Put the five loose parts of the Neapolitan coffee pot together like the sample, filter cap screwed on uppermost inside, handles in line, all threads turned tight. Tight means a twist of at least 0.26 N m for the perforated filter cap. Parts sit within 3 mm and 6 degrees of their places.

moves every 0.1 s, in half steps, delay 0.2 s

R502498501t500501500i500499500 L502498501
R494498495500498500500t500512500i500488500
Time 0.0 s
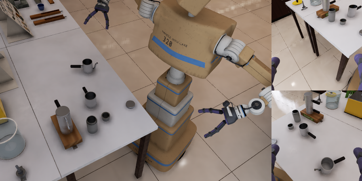C547 R458709582475555421406505533126t500426646i500574647e522692659 L601724417416554497502510600126t500575646i500426647e698700455

R484498486502496501500
R472502465506492501500t500511499i500489499
R461508440509488500500t500507499i500490499
R458516424512486499500t500506500i500489500
R463524413513484500500t500505500i500488500
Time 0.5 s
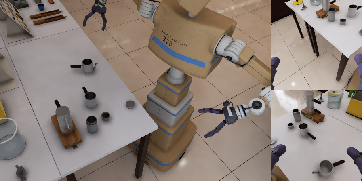C547 R453710576478558421404504529105t500439646i500560647e515690658 L601724417416554496502510600126t500575646i500426647e698700455

R472530408513484501500t500506500i500495500
R481532408513486501500t500507500i500495500
R488536406513486501500t500508500i500496500
R494540407513486501500t500500501i500498500
R503544407513486501500t500504500i500486499
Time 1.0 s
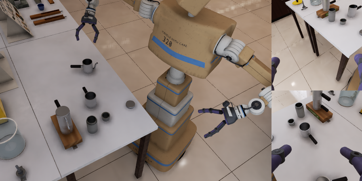C547 R446718554490566426401502515085t500447646i500549647e490682645 L600724417416554497502509600126t500575646i500426647e698700455

R513546409512486503500t500502500i500498500
R520548412510486502500
R525548417510488502500t500503500i500498500
R531550417510488502500t500502500i500503500
R535552419510488502500i500502500e463500413 Le499498497
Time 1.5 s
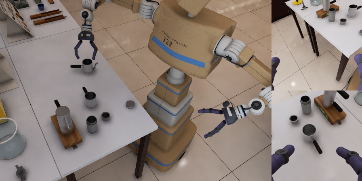C547 R448732527500575434400501500074t500453646i500543647e472679625 L601724417416554497502510600126t500575646i500426647e698701455

R538552421510488502500e471500410
R540552422509488504500
R543556425509488504500
R544556428510488502500
R546554429508488502500
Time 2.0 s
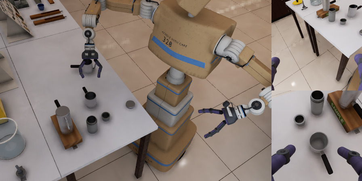C547 R458748505506581442401499488073t500454646i500545647e463680601 L601724417416554496502509600126t500575646i500426647e698701455

R545556430508488502500
R547558431508486502500
R544558432507486503500e522522404
R543558434507488503500e530532401
R541552440507490503500e537542409
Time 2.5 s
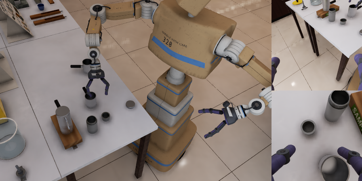C547 R470764485512586451403500475073t500454646i500545647e463686575 L601724417416554496502509600126t500575646i500426647e698701455

R534544450505492502500e538540427
R521528468502494501500e529528452
R511512485
R505504498
R501498503500500500500
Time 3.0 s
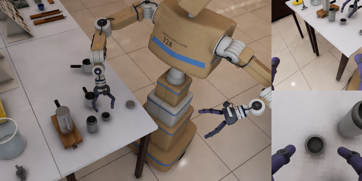C547 R479777471515589457405500467073t500454646i500545647e472695554 L601724416416554497502509600126t500575646i500426647e698701456

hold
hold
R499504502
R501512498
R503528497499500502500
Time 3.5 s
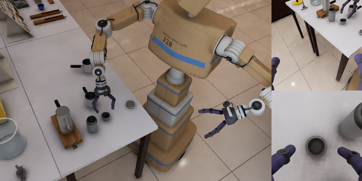C547 R479777471515589457406500467073t500454646i500545647e473695553 L601725417416554497502509600126t500575646i500426647e698701456

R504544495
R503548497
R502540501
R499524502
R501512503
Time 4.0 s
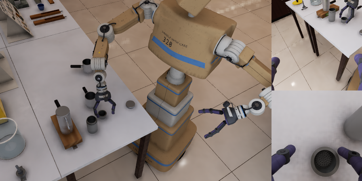C547 R480787469515589457406500467073t500454646i500545647e476701550 L601725416416554497502509600126t500575646i500426647e698701456

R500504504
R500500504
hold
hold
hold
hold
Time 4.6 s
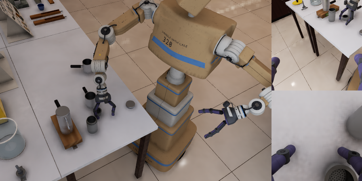C547 R480791469515589457406500467073t500454646i500545647e478703549 L601724417416554497502509600126t500575646i500426647e698701456

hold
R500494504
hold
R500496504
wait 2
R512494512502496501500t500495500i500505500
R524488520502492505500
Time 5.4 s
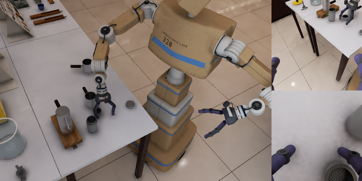C547 R480790470515589457406500467073t500454646i500545647e477703549 L601724417416554497502509600126t500575646i500426647e698701456

R537482530504476515500t500496500
R549476538509456524500
R554476540512440527500
R552478539515434529500
R554476540515430529500
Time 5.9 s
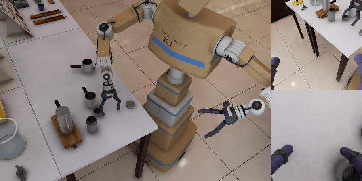C547 R489786477512593464417489445082t500450646i500549647e475700552 L601724417416554497502509600126t500575646i500426647e698701456

R554476540517428525500
R552478539520428523500
R552478539521426521500
R554476540521426516500e536460450
R554478540520430514500e540460450
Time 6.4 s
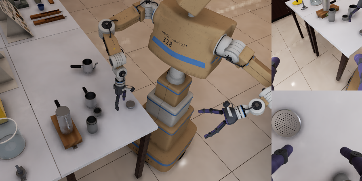C547 R503781487505599484472486405083t500450646i500549647e478691544 L601724417416554497502509600126t500575646i500426647e698701456

R551488539517448510500e539474458
R543500535511468505500
R527510523506484501500
R510514511
R505508504 L498496504
